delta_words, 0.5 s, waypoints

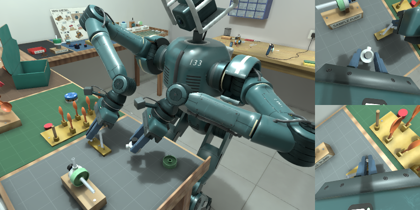R -218 450 553, -57 79 -23, -38 0 92, 7. L -59 424 482, -61 79 -7, -13 -1 99, 37. Base. Camera 489, 1 51 86, 100 -3 0

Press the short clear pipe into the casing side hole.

R right 22 up 68 near 19 tipnear 3 ccw 5 tipright 9 close 7 L left 9 up 25 near 6 tipaway 6 cw 6 tipleft 13 close 37 B500500500
